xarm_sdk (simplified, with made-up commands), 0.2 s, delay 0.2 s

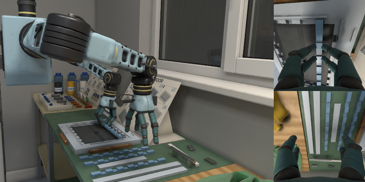R 347 -375 135, 0 0 -100, 0 100 0, 112, tips 19 -66 131, 19 66 131, -19 66 131, -19 -66 131. L 388 79 36, -18 -2 -98, 98 1 -18, 11, tips 19 13 130, 19 -14 131, -19 -14 131, -19 13 130. Base. Camera -34 -1079 421, 45 87 -18, 89 -45 3
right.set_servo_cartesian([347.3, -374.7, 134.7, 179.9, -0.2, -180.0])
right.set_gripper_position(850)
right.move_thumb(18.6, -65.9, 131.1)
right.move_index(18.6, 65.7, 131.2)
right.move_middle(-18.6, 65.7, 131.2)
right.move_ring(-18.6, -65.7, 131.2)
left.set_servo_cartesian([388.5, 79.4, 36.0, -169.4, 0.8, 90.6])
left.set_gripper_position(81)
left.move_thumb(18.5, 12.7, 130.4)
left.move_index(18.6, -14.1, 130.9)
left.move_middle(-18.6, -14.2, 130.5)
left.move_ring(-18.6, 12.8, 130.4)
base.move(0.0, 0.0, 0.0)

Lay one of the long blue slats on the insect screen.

left.set_servo_cartesian([389.3, 80.7, 32.7, -169.7, 0.2, 90.6])
left.set_gripper_position(0)
left.move_thumb(18.5, 2.8, 126.3)
left.move_index(18.6, 1.8, 124.5)
left.move_middle(-18.6, 1.5, 124.0)
left.move_ring(-18.6, -1.8, 123.9)
base.move(-0.1, 0.0, 0.0)
